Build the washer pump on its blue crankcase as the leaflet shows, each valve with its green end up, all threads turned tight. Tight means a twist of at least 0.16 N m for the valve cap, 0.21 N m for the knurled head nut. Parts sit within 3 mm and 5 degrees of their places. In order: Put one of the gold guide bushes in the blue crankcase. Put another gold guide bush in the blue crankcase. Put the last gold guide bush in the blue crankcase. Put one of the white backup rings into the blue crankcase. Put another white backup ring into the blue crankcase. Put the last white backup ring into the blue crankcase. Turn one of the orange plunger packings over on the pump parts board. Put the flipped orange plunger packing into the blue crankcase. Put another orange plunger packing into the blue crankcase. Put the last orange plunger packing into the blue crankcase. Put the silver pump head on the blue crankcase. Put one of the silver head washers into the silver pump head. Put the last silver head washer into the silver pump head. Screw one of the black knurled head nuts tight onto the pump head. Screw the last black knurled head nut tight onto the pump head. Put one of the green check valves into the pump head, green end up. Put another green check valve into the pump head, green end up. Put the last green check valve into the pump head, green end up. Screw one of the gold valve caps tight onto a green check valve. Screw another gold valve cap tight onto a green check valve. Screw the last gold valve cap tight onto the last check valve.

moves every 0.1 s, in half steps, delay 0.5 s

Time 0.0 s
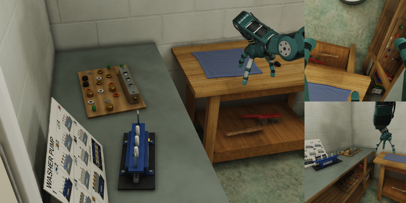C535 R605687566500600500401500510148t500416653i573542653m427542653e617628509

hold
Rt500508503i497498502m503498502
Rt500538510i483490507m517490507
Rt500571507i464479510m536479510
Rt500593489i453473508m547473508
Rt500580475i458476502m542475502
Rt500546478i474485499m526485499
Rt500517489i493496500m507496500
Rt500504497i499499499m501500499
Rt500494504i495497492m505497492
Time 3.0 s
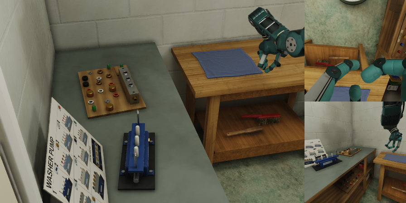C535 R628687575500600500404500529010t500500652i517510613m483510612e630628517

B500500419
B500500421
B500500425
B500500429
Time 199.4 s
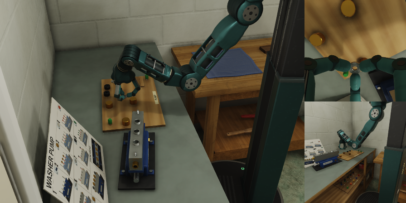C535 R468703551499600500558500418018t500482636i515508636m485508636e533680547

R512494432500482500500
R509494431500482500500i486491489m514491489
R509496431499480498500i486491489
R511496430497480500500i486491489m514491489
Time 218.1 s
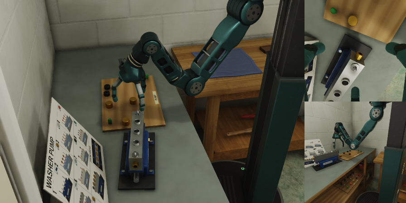C535 R477688527500600500600500493116t500433653i557533653m443533653e535680540

R465524569501516502500t500508500i490494500m510494500
R465524566501516502500t500508500i489494500m510494500
R465524566500518500500t500508500i495497500m509495500
R467526567500518500500t500511500i495497500m505497500
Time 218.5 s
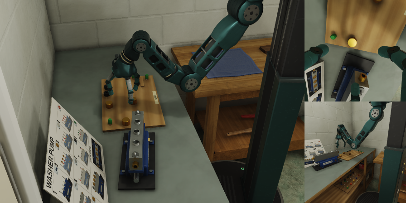C535 R469693541501600500598499479093t500440653i544526653m454527653e533680547

R465526569501518502500t500512500m504498500
R464524567501518502500t500501499i497499499m503499499
R464524567501518502500t500508498i487493496m513492496
R465526566501520502500t500503500i499500500m501500500
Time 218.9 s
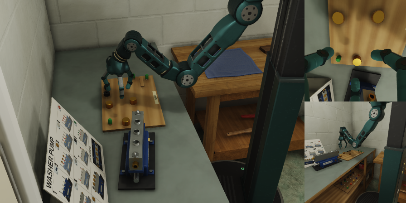C535 R461698556501600500594499467069t500451653i533519653m466520653e531679554

R465526566501520502500i502501501
R467528564501518502500t500502501
R468532563501516502500t500502500
R472534555501514502500
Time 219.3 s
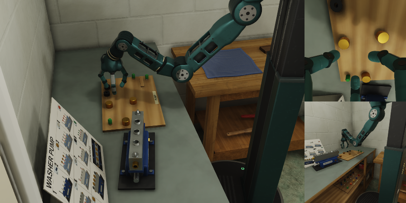C535 R453704571501600500589499454055t500459652i528516652m471516652e527676560

R476532544498514501500
R482532532498510501500
R489528521501506502500
R494524512
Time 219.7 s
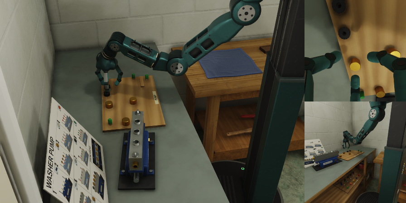C535 R445711587501600500581500441054t500464653i530517653m470517653e523671566

R497516505
R498508501
hold
hold
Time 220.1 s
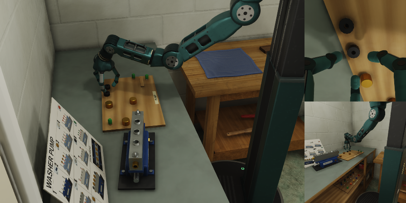C535 R442718593500600499577499436054t500464652i530517653m470517653e520667570

R502514499t500505500i495497500m505497500
R503528498
R503534498t500505500m505497500
R502528499t500505500i495497500m505497500
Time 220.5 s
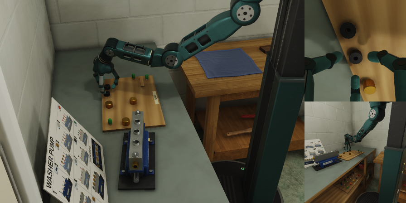C535 R442720594500600500577500436054t500464652i530517653m470517653e520667570

R500520500t500505500i495497500m505497500
R500512500t500505500i495497500m505497500
R500506500t500505500i495497500m505497500
R500506500t500505500i495497500m505497500
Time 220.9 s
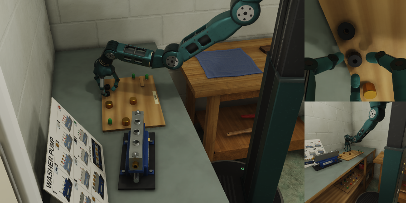C535 R442725593500600500577500436044t500469652i526515653m474515653e520668570

Rt500505500i495497500m505497500
Rt500501500i498499500m505497500
Rt500501499i498499499m502499499
Rt500506497i492495496m507496496
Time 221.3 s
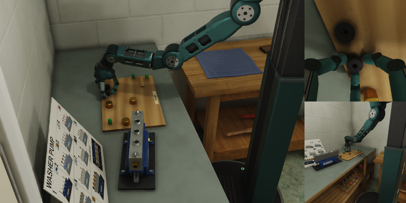C535 R442727593500600500577500436032t500475652i521512653m479512653e520668570

Rt500512495i486492493m513493493
Rt500514494i483490491m516491491
hold
hold
R502490496
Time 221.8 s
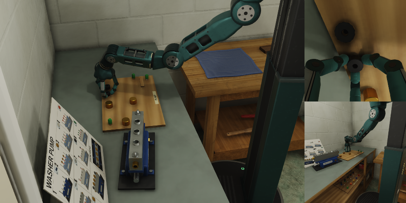C535 R442727593500600500577500436027t500477653i519511653m483510653e520668570

R504474489
R510454467500494500500
R518444442500488500500
R525446419500486500500
R528456406500484500500
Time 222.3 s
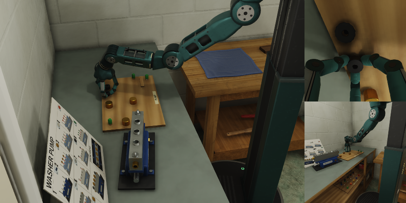C535 R442727593500600500577500436024t500479652i518510652m484509652e521668570

R529466401499480498500
R530472400499480498500
R531474397499482498500
R531476397499482498500
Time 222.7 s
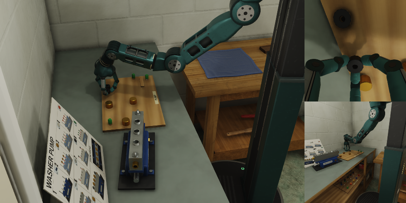C535 R445717584499600500580501440024t500479652i518510652m484509652e524673564

R529474398500480500500
R530474400500480500500
R530476400499482498500
R530476400499482498500
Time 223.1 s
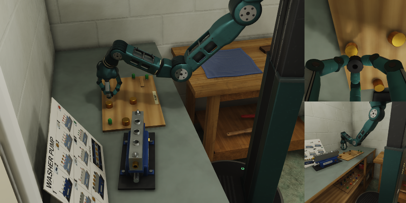C535 R451710563499600500588500452024t500479652i518510652m484509652e529677555

R530474400499482498500
R529472398500480500500
R530474400500480500500
R530476400499482498500
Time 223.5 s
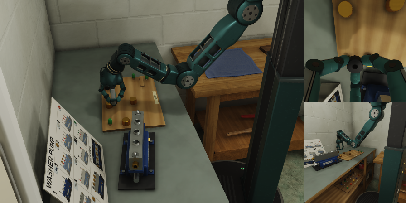C535 R458705540499600500594501465024t500479652i518510652m484509652e532679545

R529474398499482498500
R529474398500480500500
R530474400500480500500
R530474400500482500500
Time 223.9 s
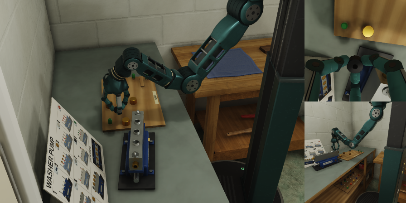C535 R464699518499600500598501479024t500479652i518510652m484509652e533677535

R530474400499482498500
R530476400497482500500
R528478404498482501500
R526484410500482500500
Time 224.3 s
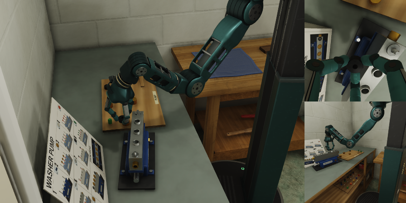C535 R471694496500600500600500494024t500479652i518510652m484509652e535673523

R523492426500486500500
R518500440498490501500
R513508462497492500500i484489492
R507512479i484489492
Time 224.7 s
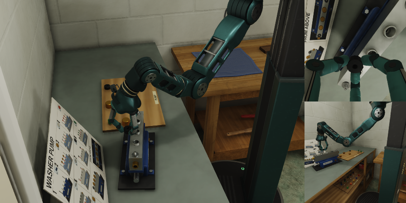C535 R478689474500600500600500507024t500479652i518510652m484509652e536666511

R502508493500498500500i484489492
Ri484489491
Ri484489491
Ri484489491
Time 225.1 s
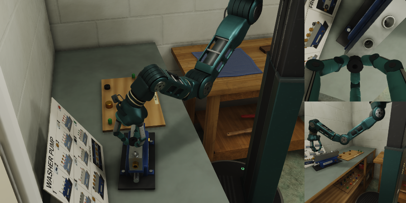C535 R482688458500600500599500517024t500479652i518510652m484509652e538661505

R500502500i484489491
R500508500i484489491
R500516500i484489491m515491492
R500516500i484489491
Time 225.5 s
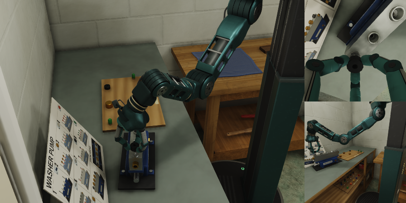C535 R483689457500600500598500519024t500479652i517510652m484509652e539661504

R500514500i484489491
R500510500i484489491
R500508500i484489491
R500506500i484489491m515491492
Ri484489491m515491492
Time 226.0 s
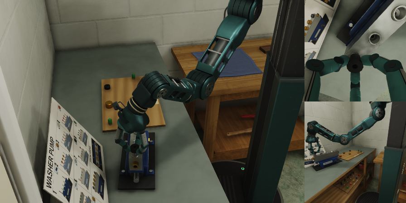C535 R483692457500600500598500519024t500479652i517510652m484509652e539662505

R500500500i484489491
Ri484489491m515491492
Ri484489491m515491492
Ri484489491m515491492
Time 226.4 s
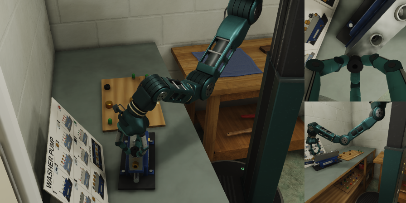C535 R483694457500600500598500519024t500479652i517510652m484509652e540663505

R501500504t500510496i488491493m511493494
R508498527t500503499i496497498m504498498
R509498544t500499500i501500500m499500500
R480500516t500500499i503502501
R450500473t500501499i505503502m502499499
R486498453
R547502463t500501500m507496497
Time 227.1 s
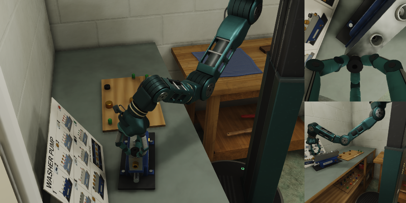C535 R483694457499600499598501519025t500477653i516509651m482510652e540665507

R553504509t500501500
R516502559i492496497
R468502540i497498499
R442502485t500508497
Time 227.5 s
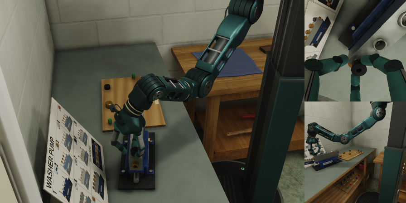C535 R479693456500600501598500519033t500477652i522513654m479512653e537660504

R477500455
R543504458t500501500m508495498
R557504504i498499499
R522502557i492495498m501499500
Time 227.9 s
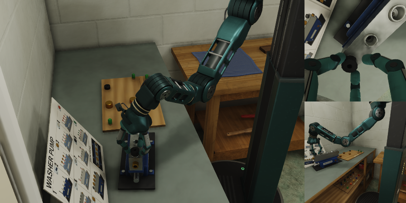C535 R483694460500600500598500519032t500475653i519511652m478513653e540665508

R470502546t500502499
R441504490t500509497i499499499
R472498456
R539504456t500501500m508495497
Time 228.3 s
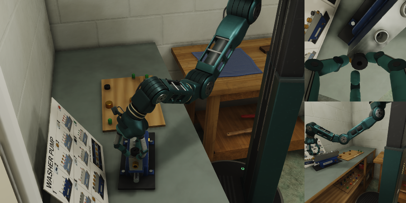C535 R485694454500600500598500519031t500475653i522513653m482510652e541664504

R557504498i499499500
R527502553t500499500i492496498m501499499
R476500550t500502499
R442504498t500509497m499500500
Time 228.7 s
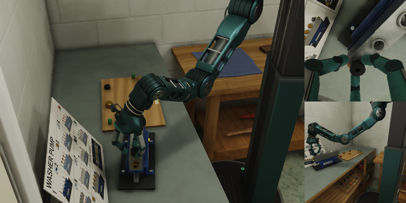C535 R479694456500600500598500519031t500478652i521512653m478513653e537660504

R466498458t500506498i500500501
R532502454t500501500i501500500m508495498
R557504491
R530504550i492496498m502499500
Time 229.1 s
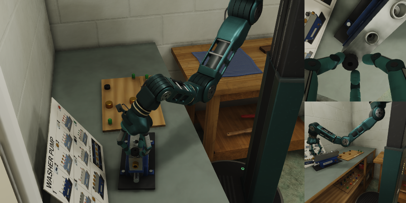C535 R484694460500600500598500519031t500474653i519511652m480512652e540666508

R479500555i495497498
R444504503i498499499
R462500459t500506498
R525502455t500501499i501500500
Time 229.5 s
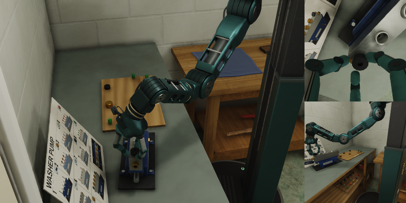C535 R485694454500600500598500519031t500477652i524514653m482511652e541663504

R557504488i499500500m507496497
R535504544i493496499m502499499
R485500555t500501500
R448504508t500508498m499501500
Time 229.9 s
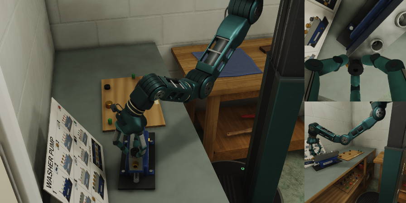C535 R479694456500600500598500519031t500478652i520512652m477513654e537660505

R457498462t500507499
R517502454t500502500i501500500m507496498
R556504481m507496498
R540504537t500499500i493496498m502499500
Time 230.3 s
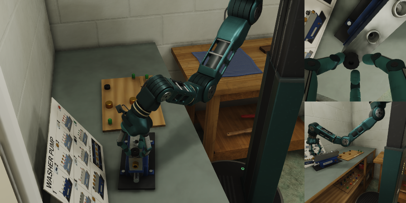C535 R484695460500600500598500519032t500473653i520511652m481511652e540666508

R489498557
R450502517i498499499
R453500466t500507498
R511500453t500502499
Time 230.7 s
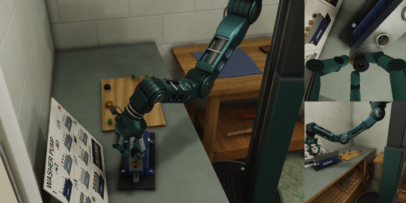C535 R485694454500600500598501519032t500474653i522513653m482510652e541663504

R557502478t500500499m508496497
R543502532t500499500m502499499
R495500558i493496498
R453504522i498499499
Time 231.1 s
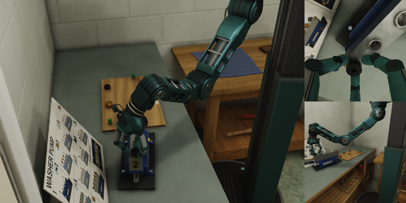C535 R479694456500600500598500519032t500478652i520511652m476514654e537660505

R450500469t500508498i499500500
R504498453t500502499
R556502474m508496497
R547502527t500499500m503499499
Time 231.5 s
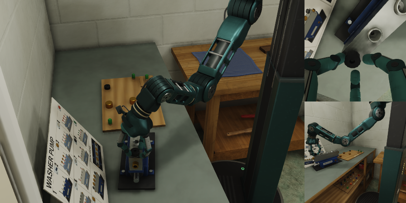C535 R484695459499600500598501519032t500472653i520511652m481511652e541666508

R499500560i493496498
R456504528i498499500m499500501
R446500471t500508498
R497498454t500503499m506497498
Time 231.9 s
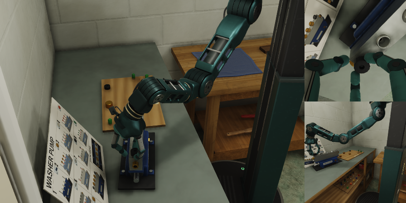C535 R484695454500600500598500519032t500478651i525514654m481511652e540662504

R555502469t500501500m508495497
R551502519t500499500i496498498m503498498
R504500560i493496497m501500500
R460502534i498499499
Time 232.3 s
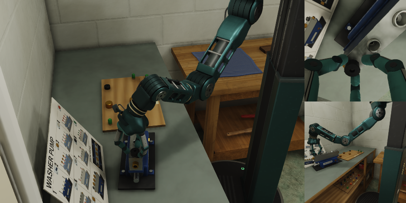C535 R479695457500600500598500519032t500477652i519511653m475514654e537661505

R445500475t500509498
R490498452t500503499
R551502465m508495497
R552504515t500499501m503498499
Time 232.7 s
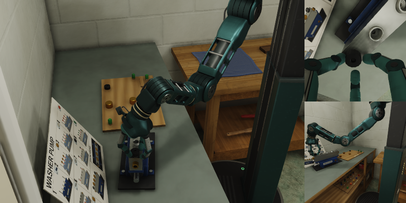C535 R485695459499600500598501519032t500471654i520511652m482510651e541667508

R509500559t500499501i492496498
R461502538i497498499m499500500
R442502482t500509497i499500500
R484498454
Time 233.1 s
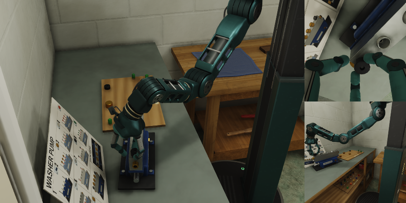C535 R483695454500600501598499519032t500479651i526515654m481511652e540662504

R547502460t500501499m508495497
R555502508t500499500
R519496559i492496498m501499500
R488500550
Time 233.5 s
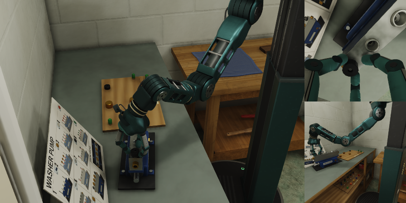C535 R480695457500600500598500519033t500477652i519511652m475515654e538662506

R484502505t500510497i499499499
R487498477t500508498
R493498478t500506498
Rt500505498
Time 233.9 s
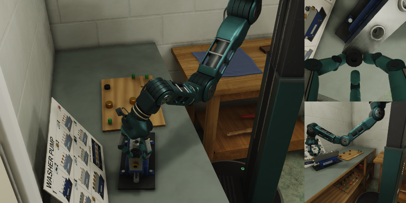C535 R485695457499600500598501520034t500469654i520512653m482510651e542667507

Rt500504499m503498499
Rm501499499
Rt500502500
Rt500500501i499499500m499500500
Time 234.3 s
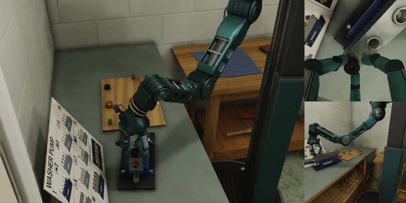C535 R483695457500600500598500519029t500478652i519511652m480512653e540664506

R500504500t500499500i497498500
Rt500498500i499500500
Rt500511495i488493494m513493494
R500502500500502500500t500520491i478487487m523487487
